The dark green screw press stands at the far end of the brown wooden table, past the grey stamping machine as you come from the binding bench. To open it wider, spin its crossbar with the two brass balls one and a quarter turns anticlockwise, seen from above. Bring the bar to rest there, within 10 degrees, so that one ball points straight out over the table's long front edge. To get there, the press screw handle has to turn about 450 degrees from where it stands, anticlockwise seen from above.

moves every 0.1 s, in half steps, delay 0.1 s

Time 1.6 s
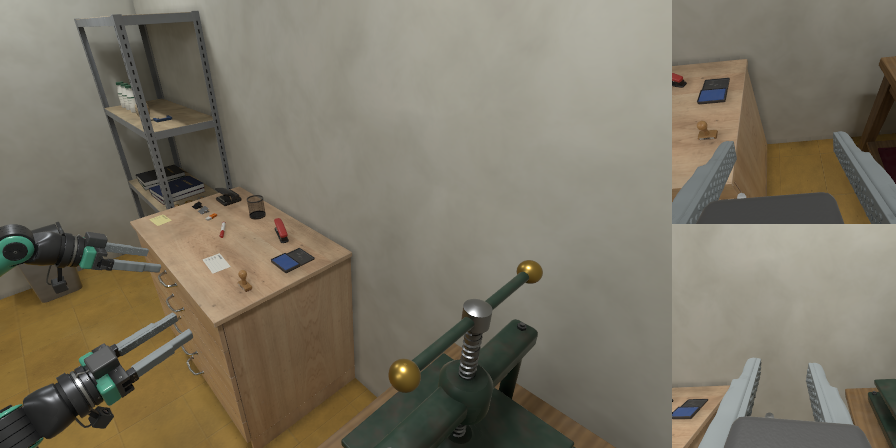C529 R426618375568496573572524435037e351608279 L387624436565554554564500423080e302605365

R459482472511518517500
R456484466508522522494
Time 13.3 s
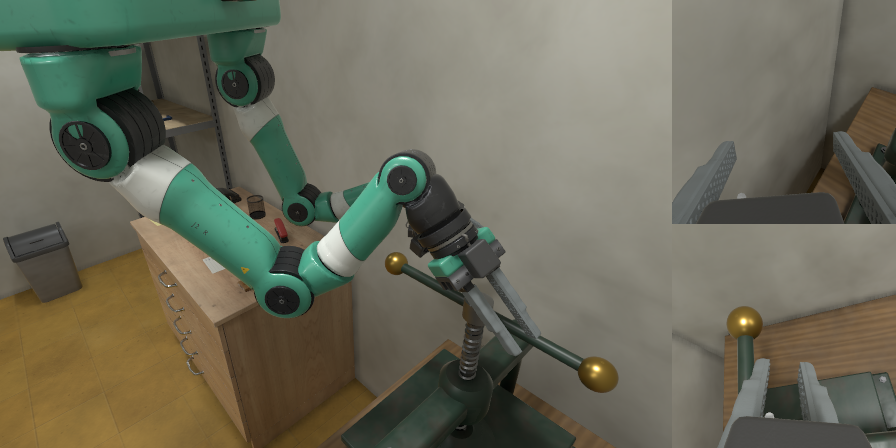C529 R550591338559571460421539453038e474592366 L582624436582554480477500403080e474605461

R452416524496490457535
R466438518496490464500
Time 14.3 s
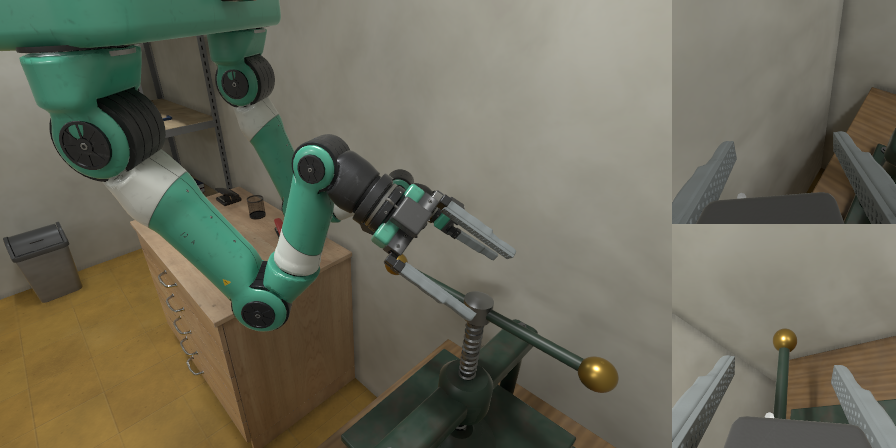C529 R542577342577551463437557447080e467597367 L582624436582554481477500403080e474605461

hold
hold
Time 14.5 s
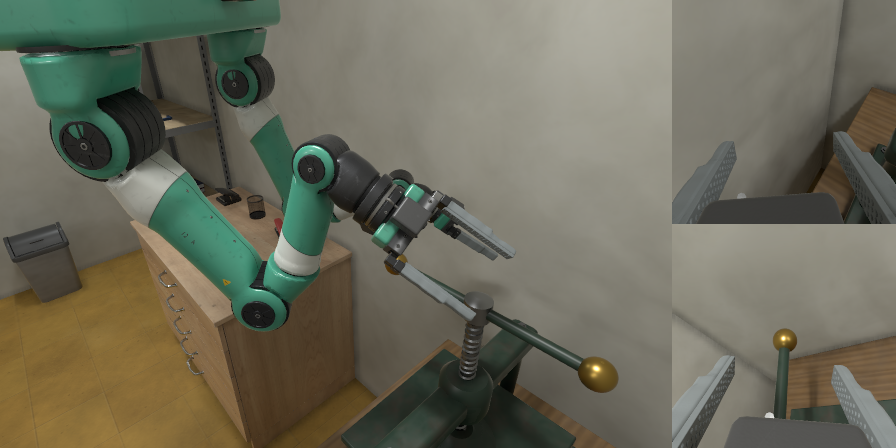C529 R542577342577551463437557447080e467597367 L582624436582554481477500403080e474605461

hold
hold
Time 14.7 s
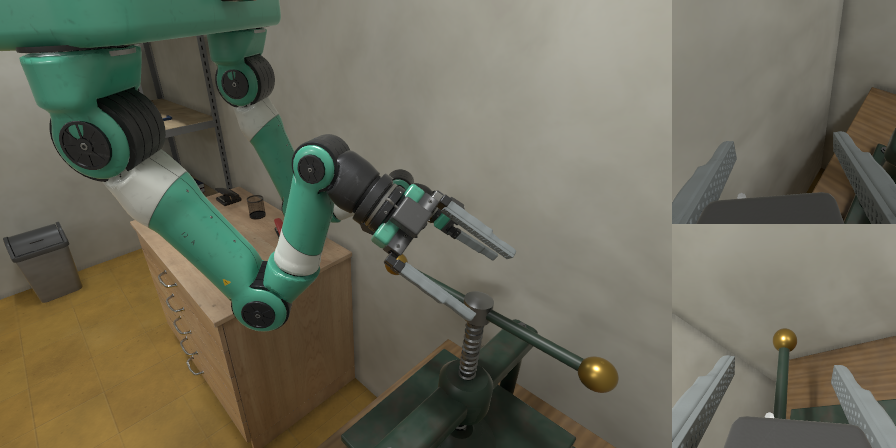C529 R542577342577551463437557447080e467597367 L582624436582554481477500403080e474605461

hold
hold
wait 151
done
